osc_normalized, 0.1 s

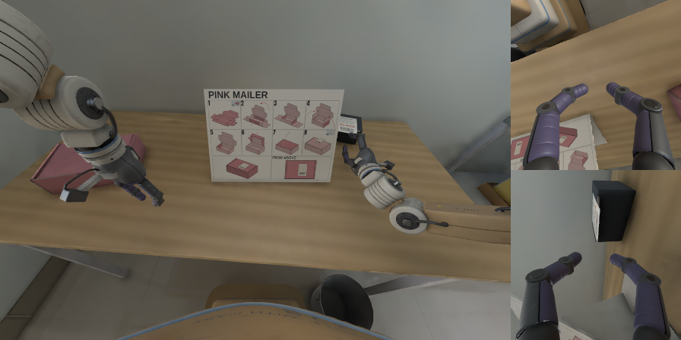R 589 -335 90, 99 -1 -13, -13 4 -99, 39, tips 0 -28 146, 0 28 147. L 319 248 150, 0 0 -100, 35 94 0, 25, tips 0 23 146, 0 -19 146. Base. Head 0 49. Camera 105 -1 502, 65 0 -76, 0 -100 0

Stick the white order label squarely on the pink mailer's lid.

[0.052, -0.017, -0.017, 0.000, 0.000, 0.000, 0.37, 0.000, 0.000, 0.000, 0.000, 0.000, 0.000, 0.000, 0.000, 0.000, 0.000, 0.000, 0.000, 0.54, 0.000, 0.000, 0.000, 0.000, 0.000, 0.000, 0.000, 0.000, 0.000, 0.000, 0.000]
